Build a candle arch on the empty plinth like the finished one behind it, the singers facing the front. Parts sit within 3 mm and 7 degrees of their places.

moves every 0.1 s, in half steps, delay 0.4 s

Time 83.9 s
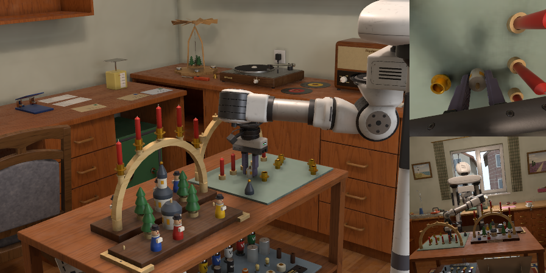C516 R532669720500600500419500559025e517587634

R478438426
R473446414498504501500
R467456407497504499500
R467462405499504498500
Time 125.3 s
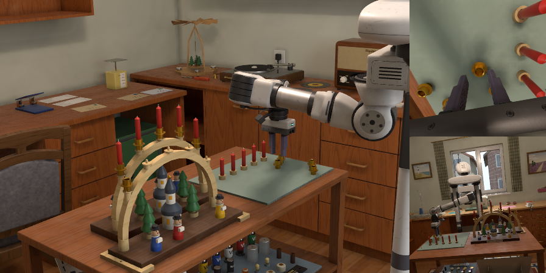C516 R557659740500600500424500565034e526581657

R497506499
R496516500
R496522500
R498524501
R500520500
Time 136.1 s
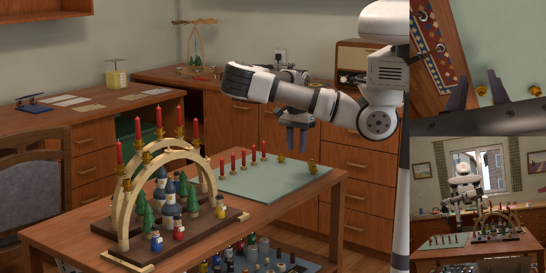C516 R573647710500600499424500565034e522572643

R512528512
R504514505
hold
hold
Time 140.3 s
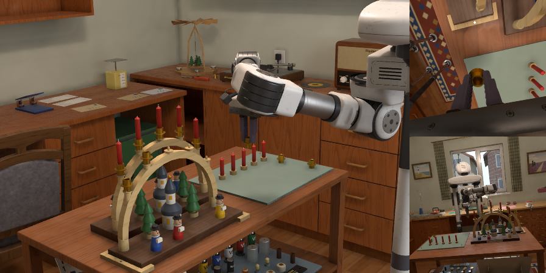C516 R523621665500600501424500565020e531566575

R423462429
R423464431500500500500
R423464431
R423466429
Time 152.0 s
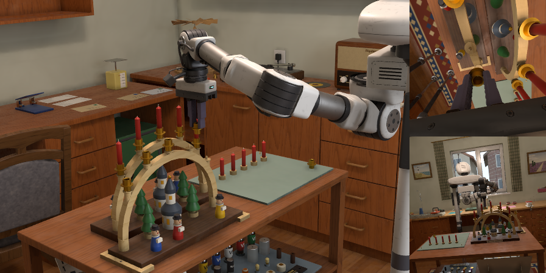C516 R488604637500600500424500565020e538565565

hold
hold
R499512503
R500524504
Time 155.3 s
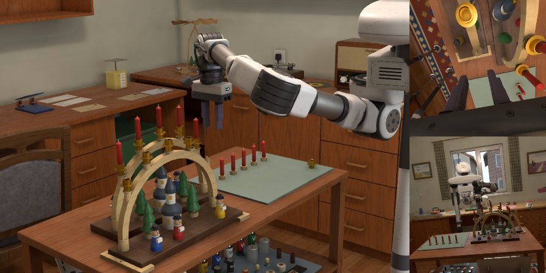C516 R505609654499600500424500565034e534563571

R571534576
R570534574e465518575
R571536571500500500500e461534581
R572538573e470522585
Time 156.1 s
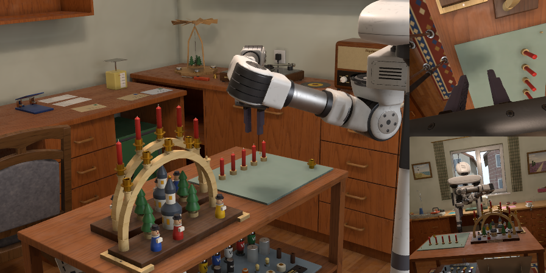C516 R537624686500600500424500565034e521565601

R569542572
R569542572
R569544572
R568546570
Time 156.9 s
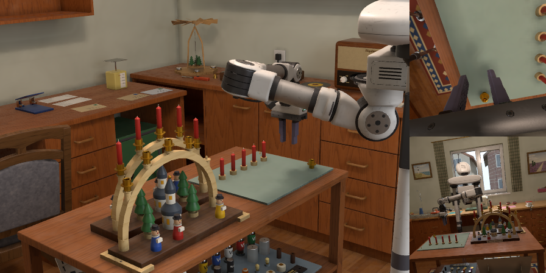C516 R567642718500600499424500565034e523571645

R544546546
R528534529
R513524514
R504512505
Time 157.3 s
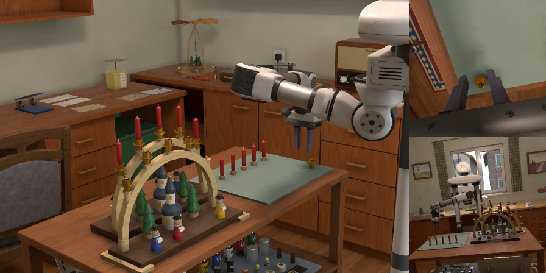C516 R581653733500600499425501566034e530578665

hold
R500502500
hold
hold
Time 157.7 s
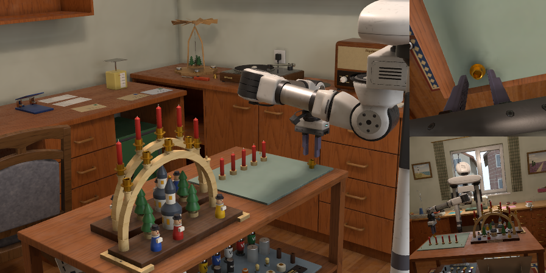C516 R586660739500600500425500566034e533581670

R500512500
R500524500
R500528500
R501524502
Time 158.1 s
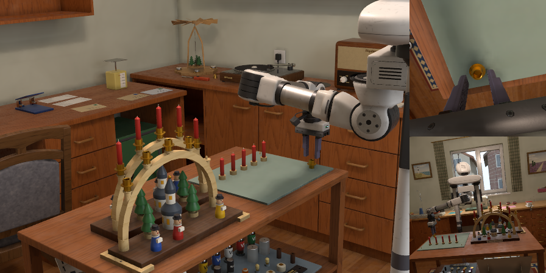C516 R587661739500600500425500566034e533581670

R500514500
R500506500
hold
R500500500501500502466
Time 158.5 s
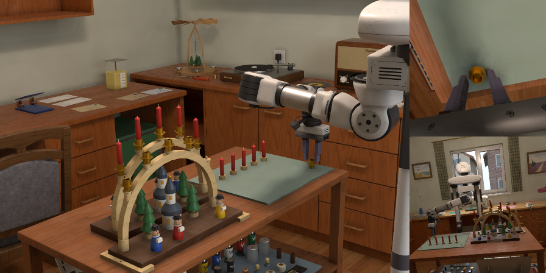C516 R587666739500600500425500566034e533584671

hold
R500500500500500500500
hold
hold
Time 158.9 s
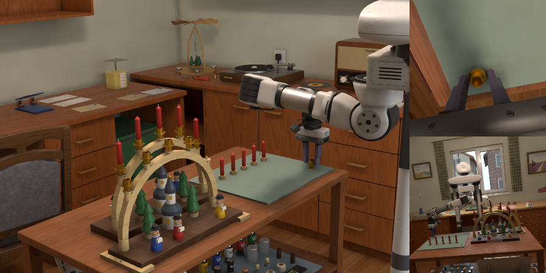C516 R587667739500600500425500566034e533584671

hold
R500500500
hold
hold
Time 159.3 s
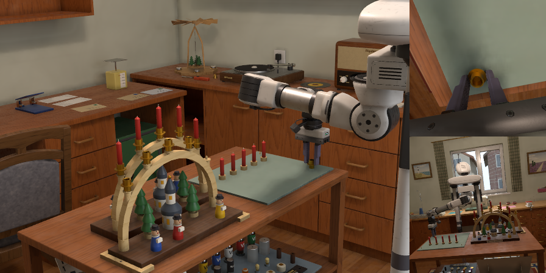C516 R587667739500600500425500566021e533584671

R499486498
R492472492
R473460475
R456450454
R443446440
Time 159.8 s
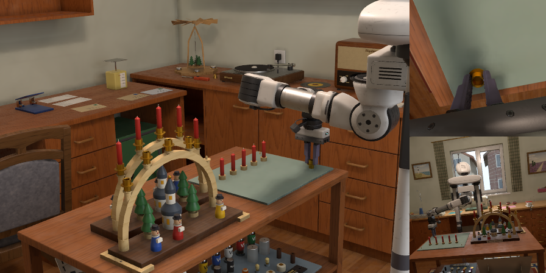C516 R587666739500600500425500566020e533584671

R436448434
R432452432
R432456430
R429458429
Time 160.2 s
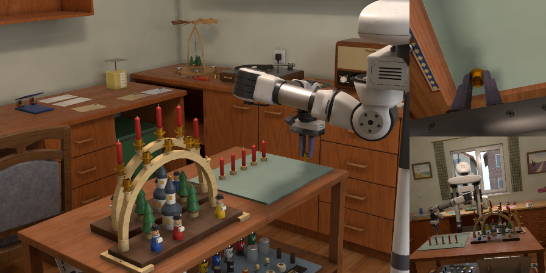C516 R578656730500600501425499566020e527577659

R429458429
R432458430
R432460430
R429462429
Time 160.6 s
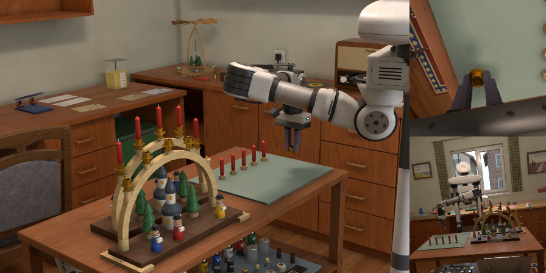C516 R563645715500600501425499566020e520571637

R428462427
R428462427
R429462429
R429464429
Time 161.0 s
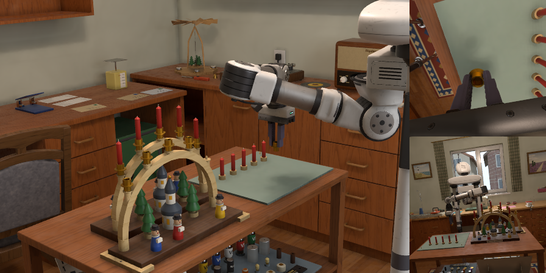C516 R550638701500600501424499566020e519567620

R428466427499500498500
R428468427
R428468427
R428468427
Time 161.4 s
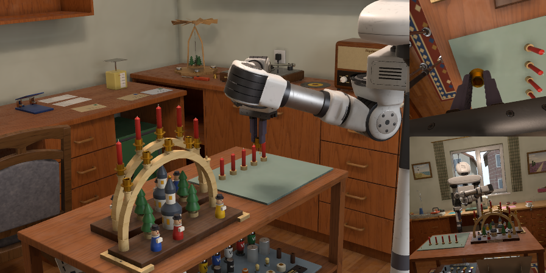C516 R532628683499600501424499566020e523565594

R428470427
R427474425
R428478427
R436486434
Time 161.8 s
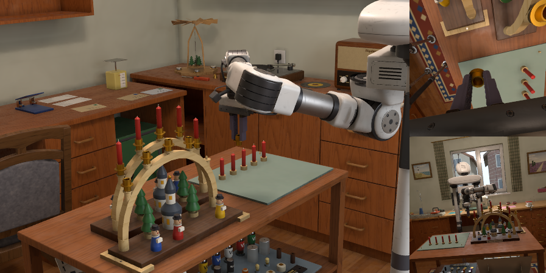C516 R516621667500600501425500566020e529566578

R445494446
R464502463
R480510480
R492508492
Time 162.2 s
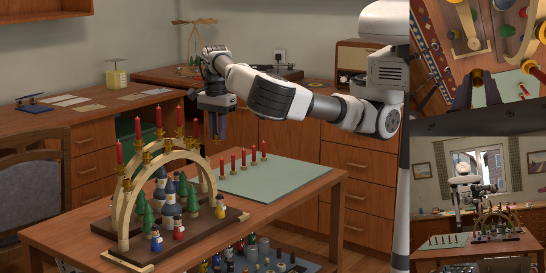C516 R503616653500600501424500566020e534567570

hold
hold
R501512502
R502524504
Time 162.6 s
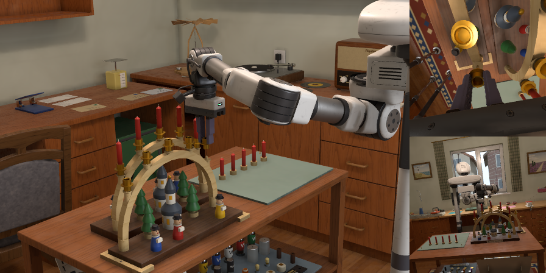C516 R496617645500600500424500565020e536569566

R502528504
R501526502
R500522500
R500518500
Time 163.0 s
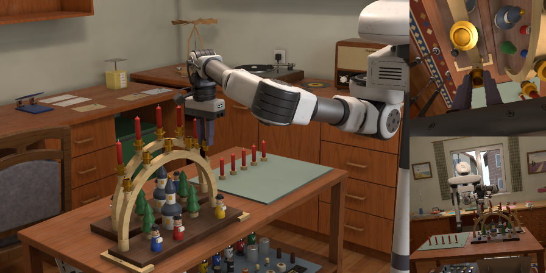C516 R496620646500600500424500566020e535570566

hold
R500504500
hold
hold
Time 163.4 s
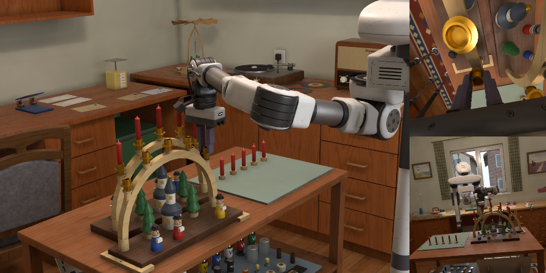C516 R496625646500600500424500566020e535572565

R500500500500500500514
hold
hold
hold
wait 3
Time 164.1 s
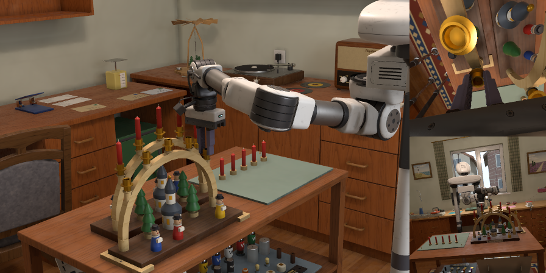C516 R496625646500600500424500566022e535573565

hold
R500486500
R503472501500500500493
R511462515
R521460532
R535474559
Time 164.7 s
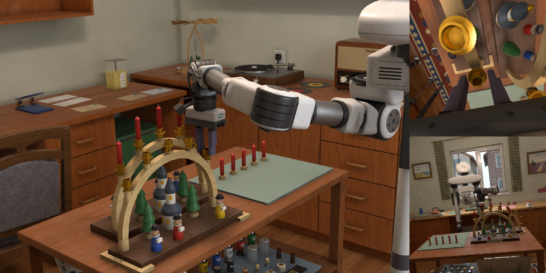C516 R496625646500600500424500566034e535572565

R545494581
R543510592
R539522597
R532530597
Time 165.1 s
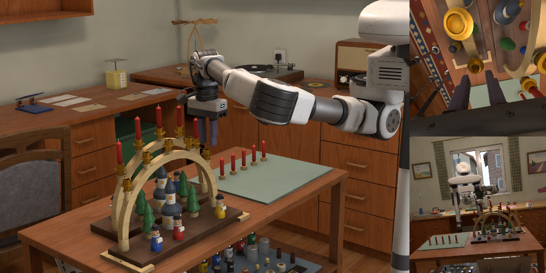C516 R499617651500600500424500565027e533568570

R523534597
R515538598
R510542596
R504546597
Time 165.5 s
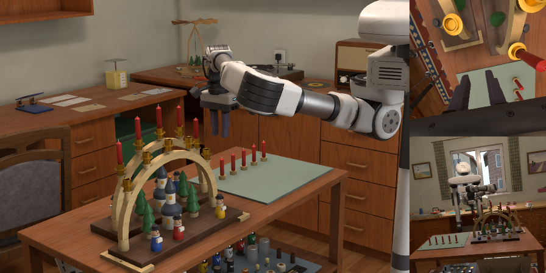C516 R508620671500600500424500566027e525567586

R496548594
R492552591
R487556584
R485556570
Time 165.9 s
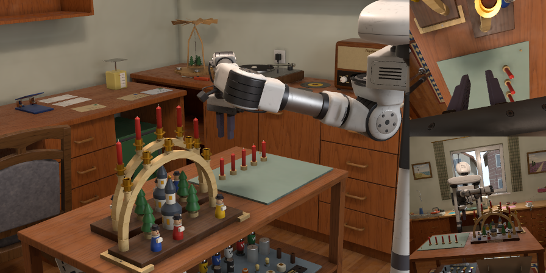C516 R511629692500600500424500565027e519570606

R487552554
R490540531
R495528513
R497514503
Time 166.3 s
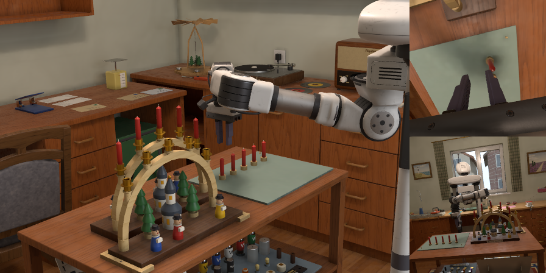C516 R509641712500600500425501566027e517577625

hold
hold
hold
R500514496
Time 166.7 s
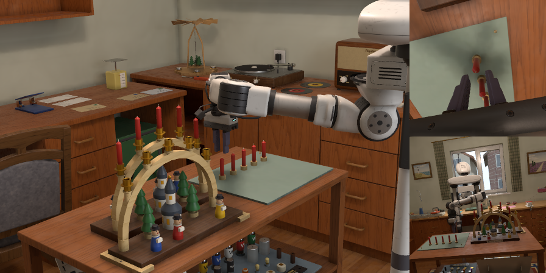C516 R508648718500600500425500566027e517581629

R500532491
R499544494
R499544498
R500538500
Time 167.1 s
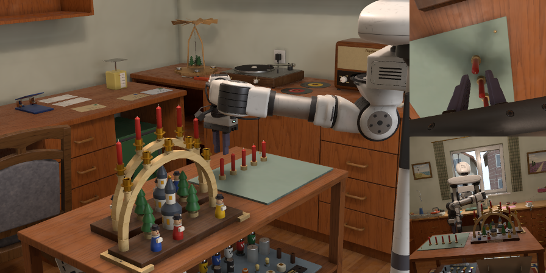C516 R508650717500600500425500566027e517581629

R500528500
R500514500
R500504500
hold
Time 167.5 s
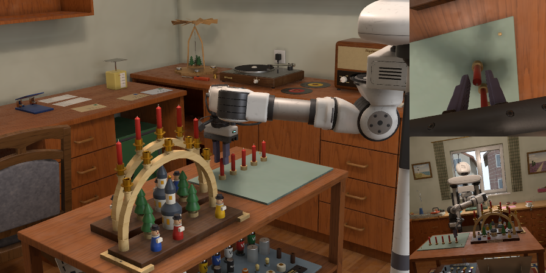C516 R507659716500600500425500566027e516586628

R500500500500500500473
hold
hold
hold
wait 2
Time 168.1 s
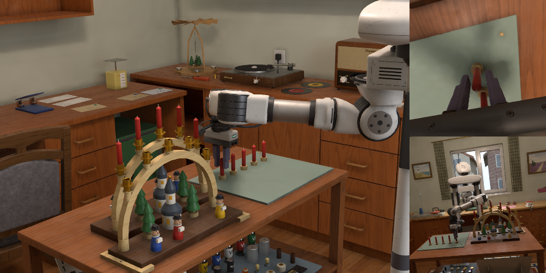C516 R508661717500600500425500566027e516587629

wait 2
R500484500
R501464497
R500436491
R501412482
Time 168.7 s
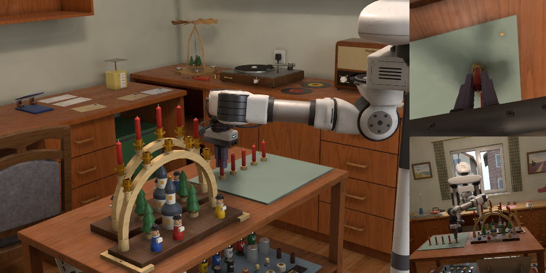C516 R508661716500600500425500566013e516587629

R501404462
R500406445
R499412433
R496418423
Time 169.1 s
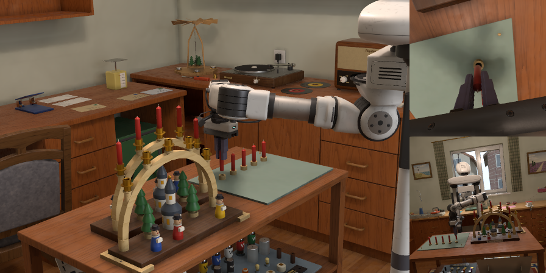C516 R508648714500600500425500566013e517580626

R493426416
R490432413
R488436409
R485440408
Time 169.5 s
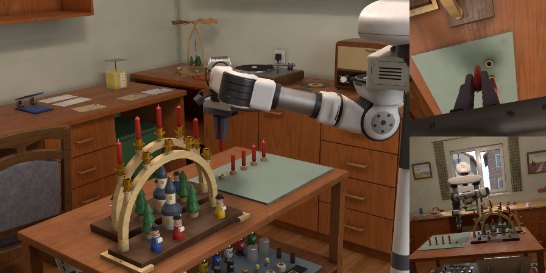C516 R507630703500600501425499566013e518572616

R480444406
R477448403
R472450403
R469454405
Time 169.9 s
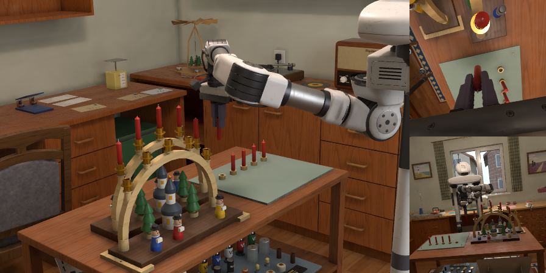C516 R505615683500600501424499565013e522564598

R464458404
R461460403
R457462403
R451466406
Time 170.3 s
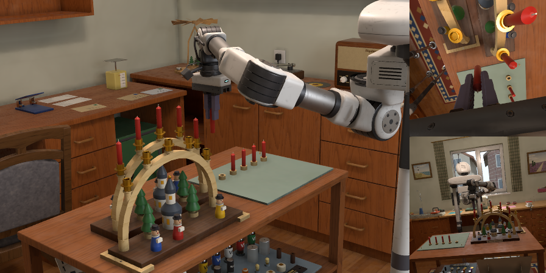C516 R499603659500600500424499565013e532561578

R446472408500500500500
R444474409
R440478409
R434484411
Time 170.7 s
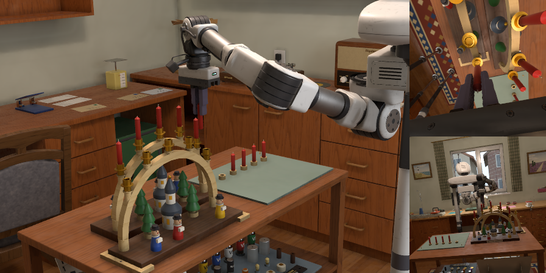C516 R491595641500600500424500565013e537560569

R430492415
R427496419
R423506420
R422516423501500502500
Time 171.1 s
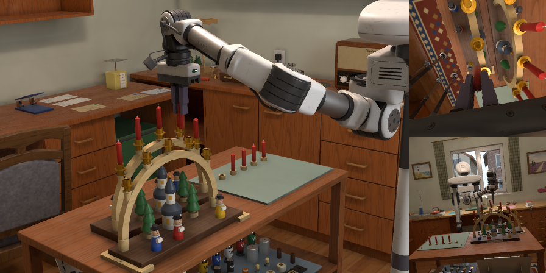C516 R476589618500600500424500565013e541561564

R422532432
R426548441
R443562455
R461566471
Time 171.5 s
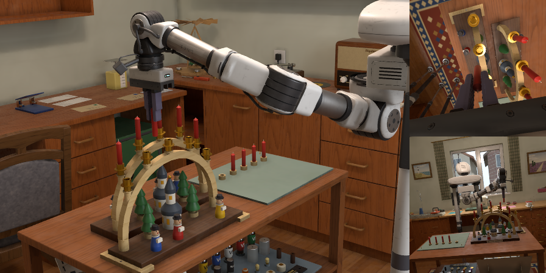C516 R462590602500600500424500565013e538562566

R479554487
R492536497
R498516501
hold
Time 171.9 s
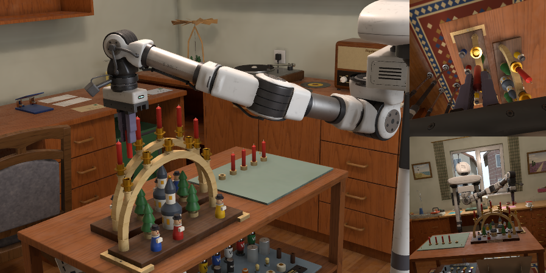C516 R448602589500600501424500566013e532569571

R501500502
hold
R500500500
R500502500
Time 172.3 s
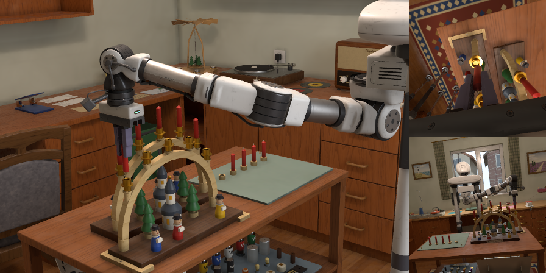C516 R447607589500600500424500566013e532571570

R500510496
R500520491
R501526493
R501528497
R500526500
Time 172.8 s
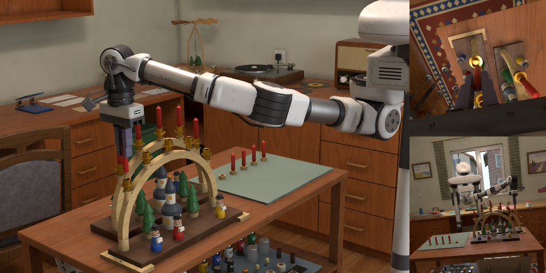C516 R447608589500600500424500566013e532572570

R500520500
R500510500
hold
R500502500
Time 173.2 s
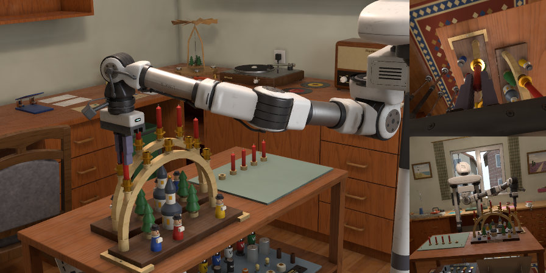C516 R447613588500600500424500566013e533575568

hold
R500502500500500500514
hold
hold
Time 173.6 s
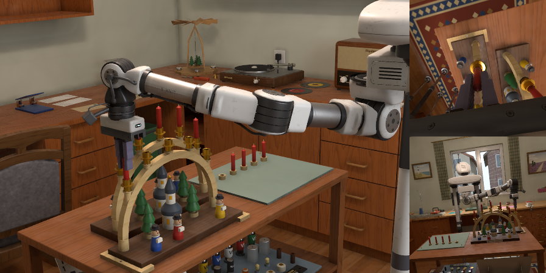C516 R447615588499600500424499566013e533575567

hold
hold
hold
hold
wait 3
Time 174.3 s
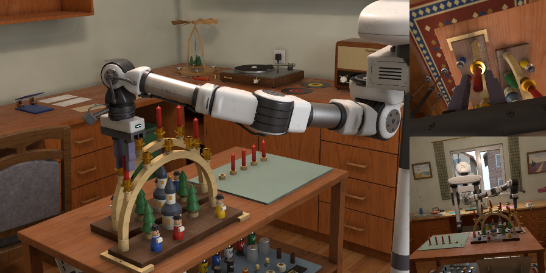C516 R447615588500600500424500566027e533576567

hold
hold
hold
hold
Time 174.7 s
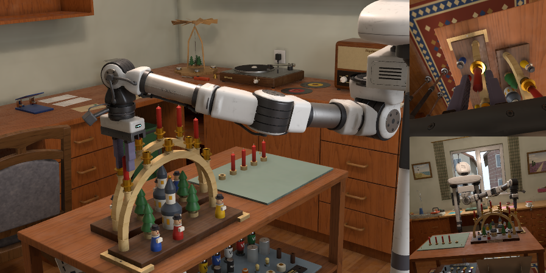C516 R447615588500600500424499566027e533576567

hold
hold
R500486500
R500468500
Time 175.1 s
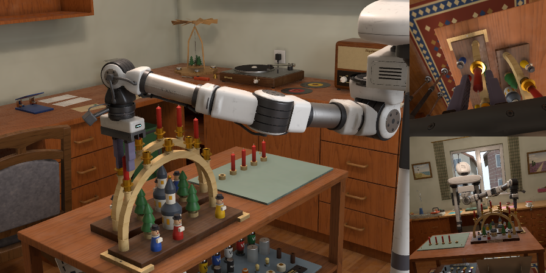C516 R447615588500600500424499566027e533575567

R503444503
R510428509
R530432524
R550446543
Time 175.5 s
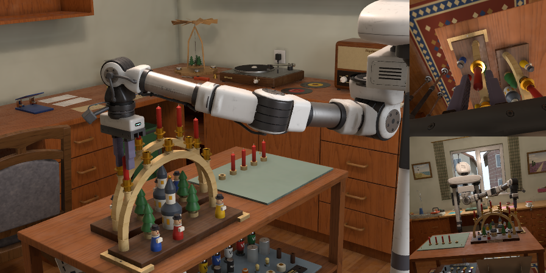C516 R447612588500600500424500566027e533574568

R567468558
R574486568e535470469
R576500573499500498500e534472474
R575508576
